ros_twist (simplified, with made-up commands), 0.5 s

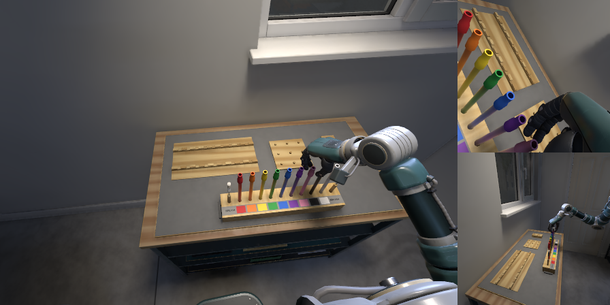R 408 -320 211, 1 -9 -100, 90 43 -3, 20, tips 15 29 124, 24 65 126, 6 65 125, -10 41 64, -21 39 59. Base. Head -10 52. Camera 125 -18 716, 61 -11 -79, -17 -98 0

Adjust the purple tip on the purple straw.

twist: {linear: {x: 0.008, y: 0.059, z: 0.039}, angular: {x: 0.14, y: 0.08, z: -0.18}}
gripper: {position: 0.021}
thumb: {thumb_x: 0.000, thumb_y: 0.000, thumb_z: 0.000}
index: {index_x: 0.000, index_y: 0.000, index_z: 0.000}
middle: {middle_x: 0.000, middle_y: 0.000, middle_z: 0.000}
ring: {ring_x: 0.000, ring_y: 0.000, ring_z: 0.003}
little: {little_x: 0.000, little_y: 0.000, little_z: 0.000}
cmd_vel: {linear: {x: 0.000, y: 0.000}, angular: {z: 0.000}}
head: {pan: 0.00, tilt: 0.00}
